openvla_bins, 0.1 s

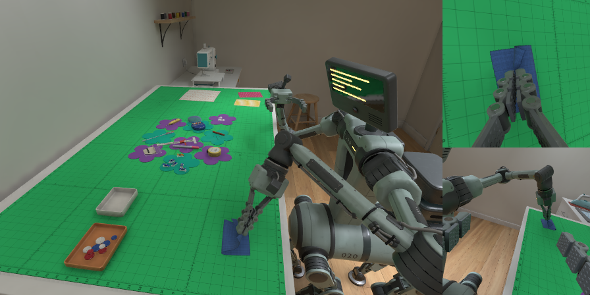R 258 -145 969, 1 55 -83, -100 -1 -2, 116. L 58 205 651, -44 89 12, -89 -41 -20, 1. Camera 1406, -1 -87 -49

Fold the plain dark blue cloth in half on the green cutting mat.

128 128 128 128 128 128 255 130 131 130 129 125 129 47
